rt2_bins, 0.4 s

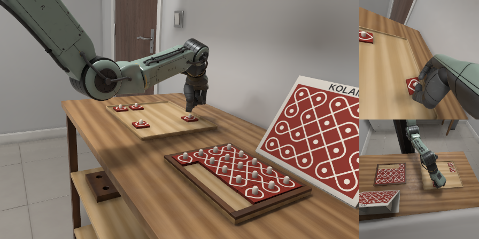R 756 83 39, -1 0 -100, 84 54 -1, 5, tips 22 39 128, 24 74 131, 8 52 89, -13 48 80. Base. Camera 13 -619 340, 66 68 -31, 73 -68 7

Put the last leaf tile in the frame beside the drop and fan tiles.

0 130 129 124 128 128 128 243 128 128 128 128 128 128 128 128 128 128 128 128 128 128 128
